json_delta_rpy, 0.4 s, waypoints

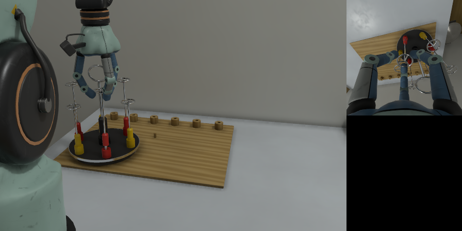R 368 68 199, 1 0 -100, 68 74 1, 29, tips 0 -23 147, 20 11 147, -20 11 147. Base. Camera -269 -257 423, 90 22 -38, 24 -97 -1

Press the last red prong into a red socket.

{"arm": {"position": {"x": -0.1, "y": 3.6, "z": -10.7}, "grip": 0.33, "thumb": {"thumb_x": 0.0, "thumb_y": -9.0, "thumb_z": 0.0}, "index": {"index_x": 8.0, "index_y": 5.0, "index_z": 0.0}, "middle": {"middle_x": -8.0, "middle_y": 5.0, "middle_z": 0.0}}, "base": {"forward": -0.1, "left": 0.1, "turn_left": 0.0}}
